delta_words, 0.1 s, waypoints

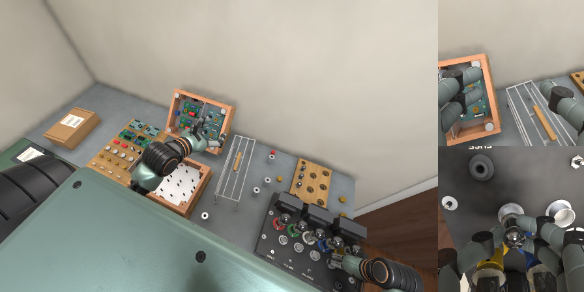R 431 775 15, 0 99 13, -90 -6 43, 9, tips 0 -13 143, 12 13 145, -12 12 145. L -14 488 404, 57 37 73, 76 10 -64, 59, tips 0 39 146, 12 -37 147, -12 -37 147. Base. Camera 1682, 0 83 56, 100 0 0

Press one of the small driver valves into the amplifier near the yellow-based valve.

R left 1 down 6 near 1 tipaway 0 close 9t500510496i500492497m500491497 L right 2 down 1 away 2 tipaway 0 open 1t500500501i500500500m500500500 B500500500
